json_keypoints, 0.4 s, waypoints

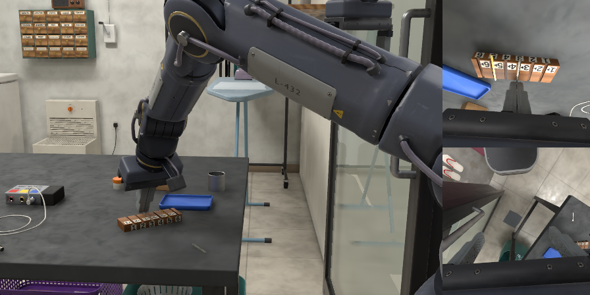R 446 11 297, 0 0 -100, 0 100 0, 110. L 709 306 31, 50 0 -87, 0 100 0, 0. Camera -185 641 361, 84 -49 -22, -50 -87 0
{"right": {"points": [445.8, 11.3, 416.7, 445.5, -53.9, 296.8, 445.6, 76.1, 296.6]}, "left": {"points": [649.0, 305.9, 134.8, 709.0, 316.0, 30.9, 709.0, 296.0, 30.9]}}

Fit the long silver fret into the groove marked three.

{"right": {"points": [445.7, 11.2, 416.7, 445.5, -54.0, 296.8, 445.5, 76.0, 296.6]}, "left": {"points": [649.1, 306.0, 132.5, 709.1, 323.6, 28.6, 709.2, 288.6, 28.6]}}
